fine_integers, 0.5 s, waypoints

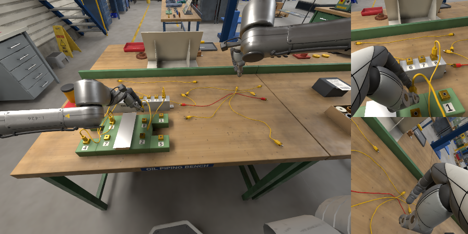R 629 -352 252, -5 -30 -95, 99 -17 0, 12, tips 15 31 134, 16 71 135, 7 47 80, -11 43 71. L 617 71 117, 0 -52 -86, -100 0 0, 2, tips 16 -38 135, 17 -63 136, 7 -49 67, -11 -47 60. Base. Head -9 46. Camera 135 -13 535, 69 -10 -72, -15 -99 0
62853,-35175,25223,22297,18865,-3486,1183,1533,3083,13393,1636,7121,13511,685,4652,8001,-1075,4347,7118,61716,7078,11679,19161,-19129,5308,150,1645,-3815,13473,1689,-6271,13596,697,-4899,6735,-1080,-4651,6002,0,0,0,-1515,8006

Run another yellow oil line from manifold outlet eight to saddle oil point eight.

62901,-35102,25214,22297,18870,-3483,1166,1546,3024,13401,1593,7158,13489,710,4705,7948,-1077,4384,7134,61761,7255,11690,19158,-19125,5310,0,2444,-5607,12874,2009,-4263,12803,690,-4869,6711,-1082,-4648,6009,-3,-3,5,-1520,8005
